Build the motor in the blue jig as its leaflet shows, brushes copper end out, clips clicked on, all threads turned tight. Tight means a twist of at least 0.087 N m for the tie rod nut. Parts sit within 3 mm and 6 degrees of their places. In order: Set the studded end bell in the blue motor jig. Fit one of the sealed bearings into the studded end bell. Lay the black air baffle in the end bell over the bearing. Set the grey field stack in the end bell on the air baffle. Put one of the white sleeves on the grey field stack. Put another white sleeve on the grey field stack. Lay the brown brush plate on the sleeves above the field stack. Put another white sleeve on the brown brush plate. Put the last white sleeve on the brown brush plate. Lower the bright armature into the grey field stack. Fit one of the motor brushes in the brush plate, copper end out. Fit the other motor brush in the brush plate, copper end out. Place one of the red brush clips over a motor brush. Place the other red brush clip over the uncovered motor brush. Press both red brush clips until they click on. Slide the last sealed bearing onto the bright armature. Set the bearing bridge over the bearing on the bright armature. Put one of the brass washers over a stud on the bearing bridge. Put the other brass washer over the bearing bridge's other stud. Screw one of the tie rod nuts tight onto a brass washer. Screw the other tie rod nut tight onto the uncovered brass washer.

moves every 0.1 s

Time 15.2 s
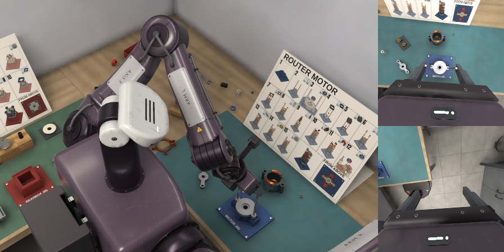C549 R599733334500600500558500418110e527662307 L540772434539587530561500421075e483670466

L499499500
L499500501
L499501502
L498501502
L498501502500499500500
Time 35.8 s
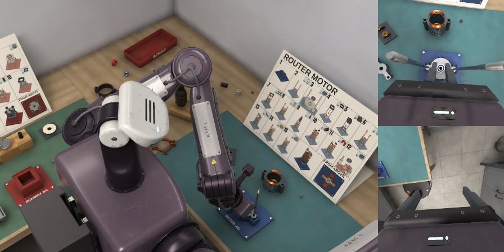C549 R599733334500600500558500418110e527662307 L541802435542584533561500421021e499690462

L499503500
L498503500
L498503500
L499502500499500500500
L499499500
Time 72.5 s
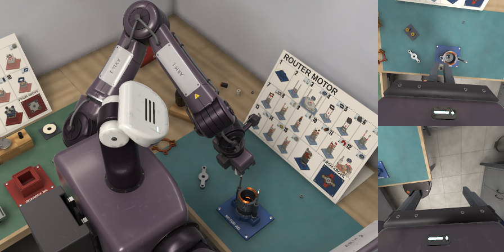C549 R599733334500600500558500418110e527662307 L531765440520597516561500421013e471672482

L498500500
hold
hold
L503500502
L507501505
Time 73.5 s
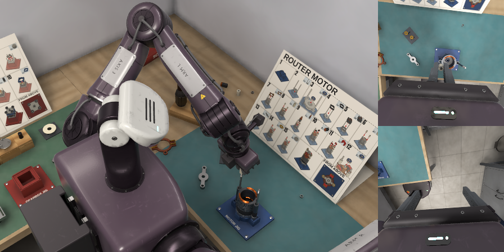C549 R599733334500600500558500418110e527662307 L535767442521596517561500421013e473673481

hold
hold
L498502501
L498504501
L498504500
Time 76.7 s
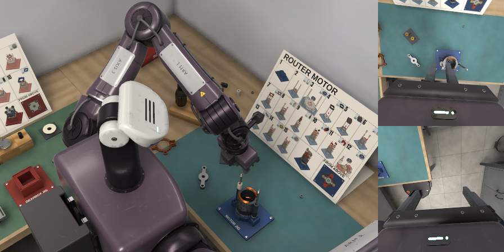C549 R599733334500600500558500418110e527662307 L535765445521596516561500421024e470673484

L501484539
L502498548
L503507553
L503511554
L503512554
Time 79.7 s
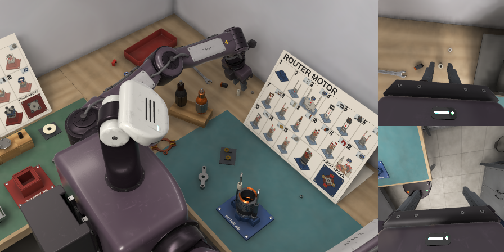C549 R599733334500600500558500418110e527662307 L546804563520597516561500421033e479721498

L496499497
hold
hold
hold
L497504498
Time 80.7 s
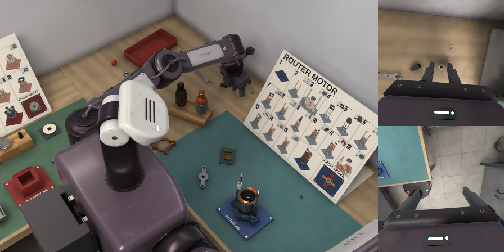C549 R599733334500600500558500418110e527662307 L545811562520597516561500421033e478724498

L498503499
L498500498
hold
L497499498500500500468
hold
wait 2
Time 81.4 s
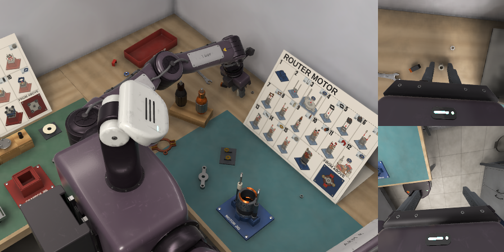C549 R599733334500600500558500418110e527662307 L545812562520597516561500421032e478725498

hold
hold
hold
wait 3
L498495498
L498488496
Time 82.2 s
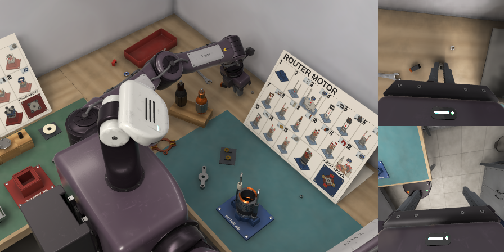C549 R599733334500600500558500418110e527662307 L545811562520597516561500421012e478724498

L497480490
L497474481
L497470469
L497468459
L498469454
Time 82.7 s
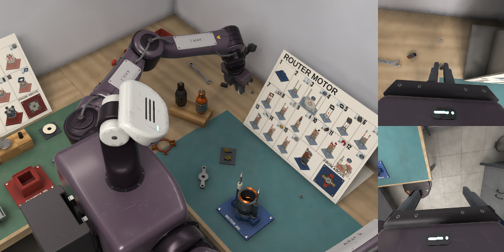C549 R598733334500600500558500418110e527662307 L544797550521596517561501421012e465711506

L499471452499500500500
L499474450
L499478448
L499483446
L498487445
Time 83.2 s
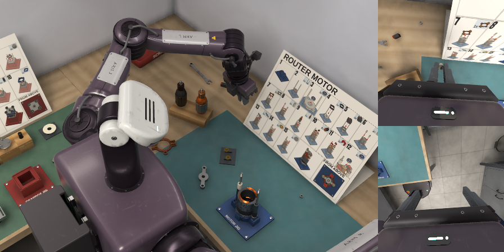C549 R599733334500600500558500418110e527662307 L544784522521596516561500421012e457704507

L499487444e506484494
L499487444e510480491
L499487445e512479489
L498488445e515480487
L499487445e517478484
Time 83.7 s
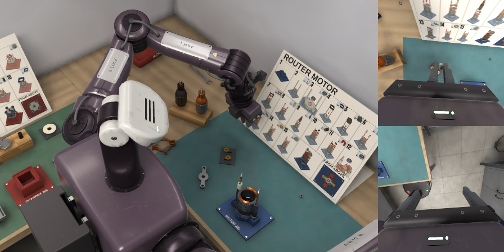C549 R599733334500600500558500418110e527662307 L544777491521596516561500421012e461693503

L498488445e519479482
L498488446e519477479
L498487446e520477476
L498487446e522483475
L498487445e521483472
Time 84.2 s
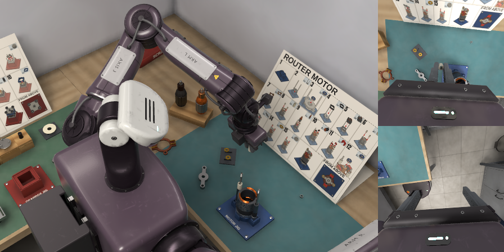C549 R599733334500600500558500418110e527662307 L543770461520597516561500421012e471681491

L498487446e520481468
L498487446e521485468
L499488449e518485466
L499489454e514484465
L498491466e510490474
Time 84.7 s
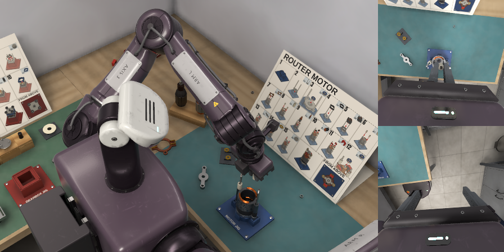C549 R599733334500600500558500418110e527662307 L543764432520597516561500421012e480671472

L498494479
L498497490
hold
L499500501
hold
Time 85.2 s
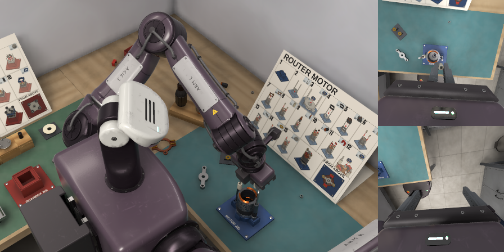C549 R599733334500600500558500418110e527662307 L542762427520597516561500421012e481670468

hold
hold
L498499501
L499499502
L499500502
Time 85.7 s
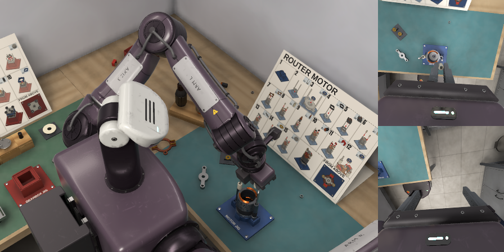C549 R599733334500600500558500418110e527662307 L543762427520597516561500421012e481670469

hold
hold
hold
L501504501
L504508502
L505509503
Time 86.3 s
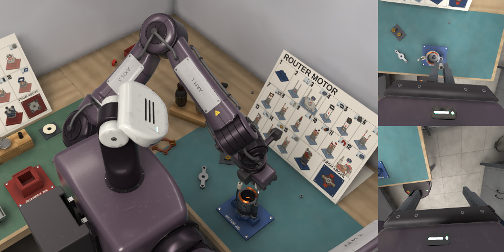C549 R599733334500600500558500418110e527662307 L544764427520597516561500421012e483672468

L504508502
hold
hold
hold
hold
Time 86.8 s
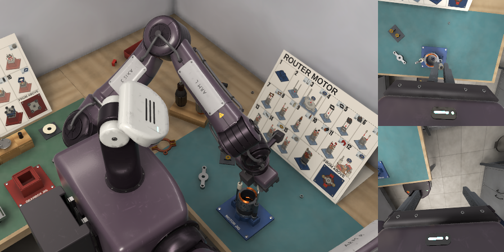C549 R599733334500600500558500418110e527662307 L545767428520597516561500421012e484673468

hold
L499502501
L499504500
L498505500
L498505500501500500500
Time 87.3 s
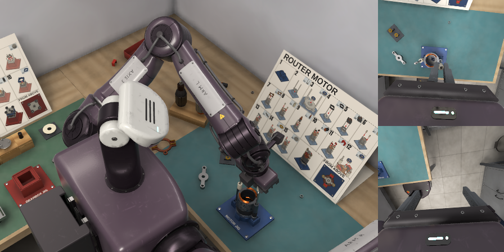C549 R599733334500600500558500418110e527662307 L545768428520597516561500421012e484673468

hold
L499500500500500500500
hold
L498499501
L498500501
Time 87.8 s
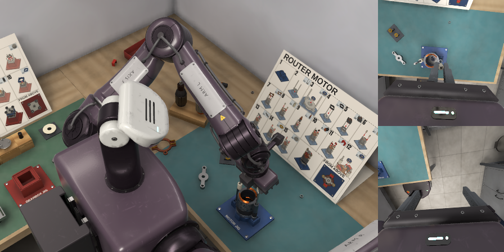C549 R599733334500600500558500418110e527662307 L545769428520597516561501421012e485674468

L498505500
L498513500
L498523500
L499530501
L499529501e512513497
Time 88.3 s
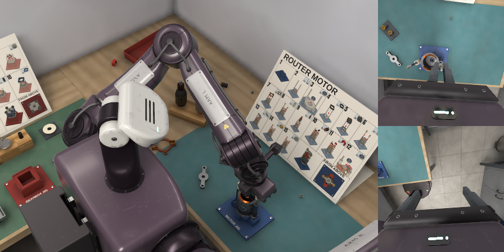C549 R599733334500600500558500418110e527662307 L545780428520597516561501421012e489679468

L498524501
L498515500
L498507500500500500511
hold
hold
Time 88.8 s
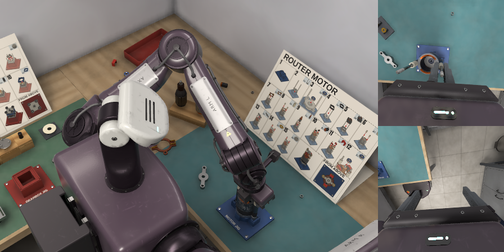C549 R599733334500600500558500418110e527662307 L545786428520597516561501421012e492682468

hold
hold
hold
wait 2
L499495500
L499490501
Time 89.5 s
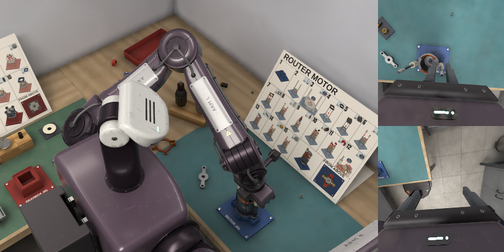C549 R599733334500600500558500418110e527662307 L545786428520597516561501421023e491681468

L498481501
L498472500
L498462502
L496456505e480479502
L492456513499502500500
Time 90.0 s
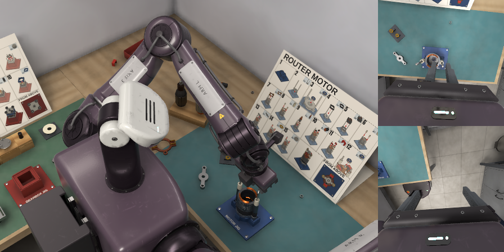C549 R599733334500600500558500418110e527662307 L544766430520597516561500421023e484673469

L487461523499503500500
L481474534500505501500
L476486543500506501540
L472496547499506501540e460502533
L471502547499506501540e459506531
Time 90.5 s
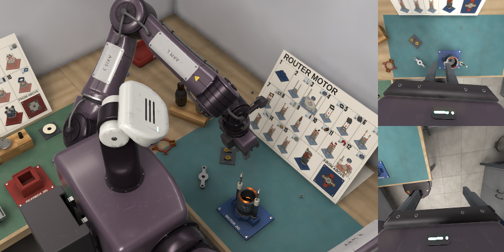C549 R599733334500600500558500418110e527662307 L533757451520597512552500415024e464669484

L470510544500507501540e462511529
L470517541500507501540e464515527
L469523538499506502540e466519524
L468528536500505502540e466522522
L468531534500505501532e466525520
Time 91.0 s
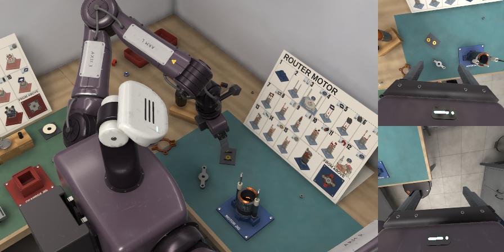C549 R599733334500600500558501418110e527662307 L517769473519598509542500409096e443678499

L467532532500506501500e465526518
L465532529500506501500e463534518
L464532527500505501500e461541516
L463533527500505501500e458546511
L462533526500506501500e455548504
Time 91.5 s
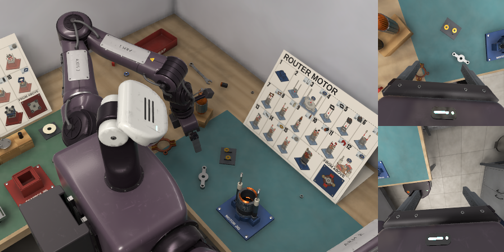C549 R599733334500600500558500418110e527662307 L498787489519598506531500405107e420699508

L461532524500506501500e455544496
L461532523500505501500e455542490
L463531521500505501500e460535486
L466528519500505501500
L476521514
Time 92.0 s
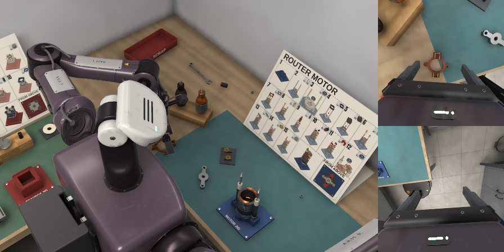C549 R598733334500600500558500418110e527662308 L479804501517598503522499403107e396720502

L485514508500502500500
L493506503
hold
hold
hold
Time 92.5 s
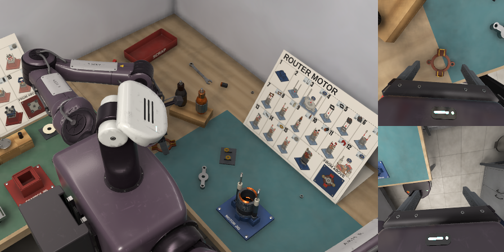C549 R598733334500600500558500418110e527662308 L476807502517598503521499402107e392723500

hold
hold
hold
L501499499
hold
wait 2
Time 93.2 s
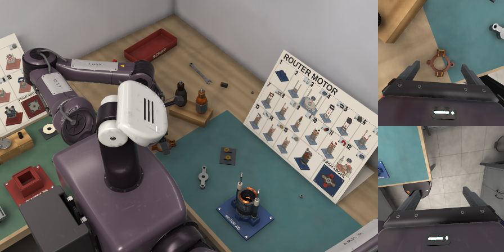C549 R598733334500600500558500418110e527662308 L477807502517598503521499402107e393723500

L499504500
L499508500501499501500
L499511500
L499513500
L499512500
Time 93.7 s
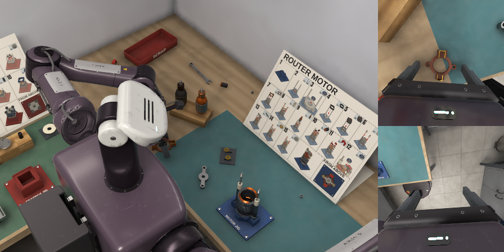C549 R598733334500600500558500418110e527662308 L477811502516599504522500402107e395722501

L499508499
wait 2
L499499500500500500460
L499500500500500500460
L500500499500500500460
L499499499
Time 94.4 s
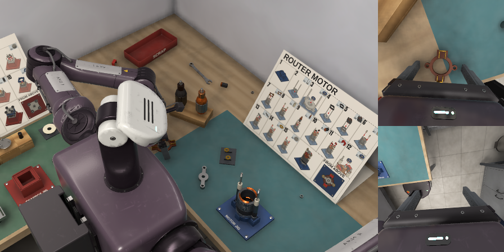C549 R598733334500600500558500418110e527662308 L477814502516599504522500402107e395722502

hold
L499499500500500499460
L499500500500500499460
L499500499500500500490
L500500499500500500490
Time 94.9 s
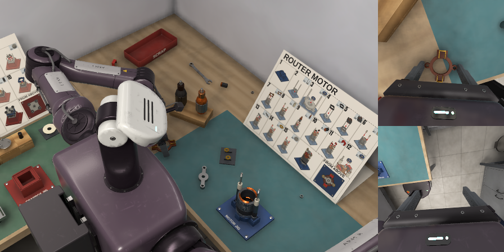C549 R598733334500600500558500418110e527662308 L477814502517599504522500402084e395722501

L500500500500500500490
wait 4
L499500499
hold
hold
L499495499
L500489498
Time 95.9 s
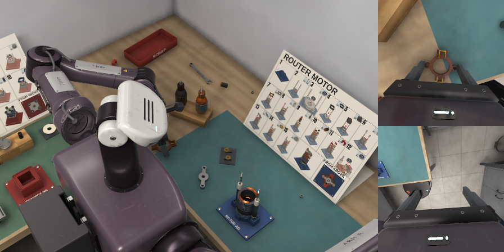C549 R598733334500600500558500418110e527662308 L477813502517599504522500402084e395722501

L507481495500499500500
L515475491500497500500
L525472484500496500500
L533471478500495500500
L538471474500494500500
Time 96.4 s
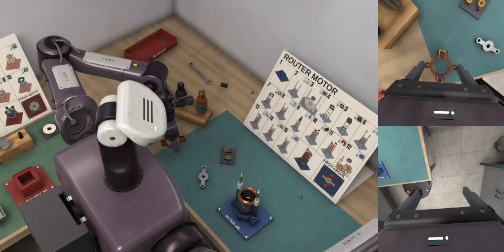C549 R598732335500600500558500418110e527662308 L485802497517598505527500404084e406715507

L539471472500494500500
L537471471500494500500
L535471470500493500500e554470502
L533471468500493500500e552465495
L532470466500493499500e549460487
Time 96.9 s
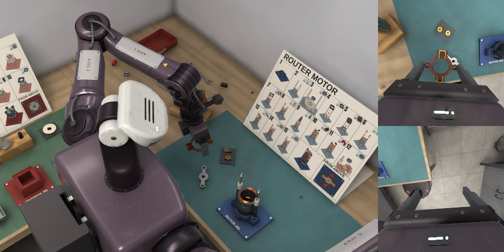C549 R599733334500600500558500418110e527662307 L508784479515599507539501408084e435699509

L530470464500493499500e545458480
L528470462499494500500e541461476
L525471461499494500500e539471475
L524473459500493500500e537473472
L522479457500493500500e536474467
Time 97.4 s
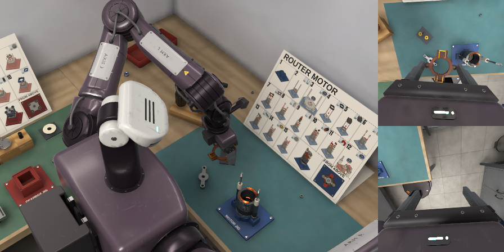C549 R599733334500600500558500418110e527662307 L523768458514599509551501414084e458679496

L521485455500493500500e536481467
L519492454499494499500e536490469
L516498457499494499500
L511500468500495500500
L506500481500497500500
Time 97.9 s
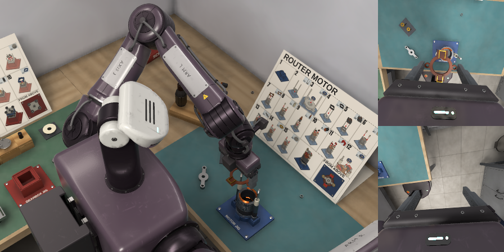C549 R599733334500600500558500418110e527662307 L533765436513599511560501420084e476673479

L502500491
hold
hold
hold
hold
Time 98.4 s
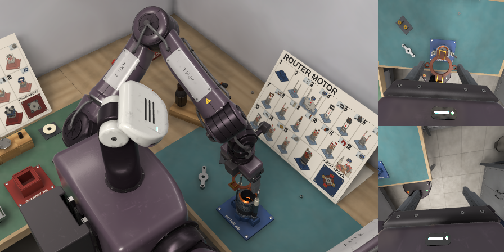C549 R598733334500600500558500418110e527662307 L534765432513599511561501421084e477673477

hold
L498499501
hold
hold
hold
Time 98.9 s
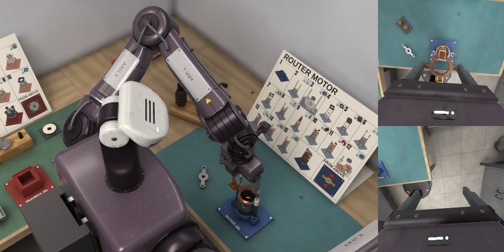C549 R599733334500600500558500418110e527662307 L534765432513599511561501421084e477673477

hold
L502502502
L506504504500499500500
L509506505
L511508505500499499500
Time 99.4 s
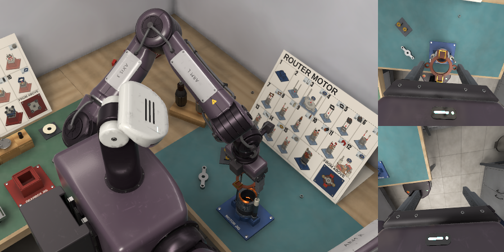C549 R599733334500600500558500418110e527662307 L537766434513599511562501422084e479674477

L508507504
L503504503
L500501501
hold
hold
hold
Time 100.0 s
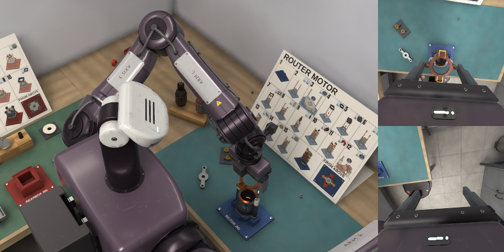C549 R599733334500600500558500418110e527662307 L540769435513598511563500422084e480676477

hold
L498501500
L498503500499499500500
L498505500
L499504501
hold
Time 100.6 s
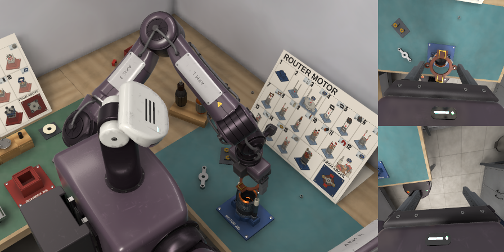C549 R599733334500600500558500418110e527662307 L540771435513599510563500422084e481677477

hold
L498500500
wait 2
L498504500
L498509501
L498516501
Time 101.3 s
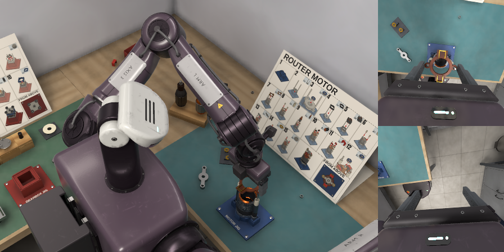C549 R599733334500600500558500418110e527662307 L540773435513599510563500423084e482678478

L498520501501500500500
L498520501
L499516500
L498510501
L498504501500500500510
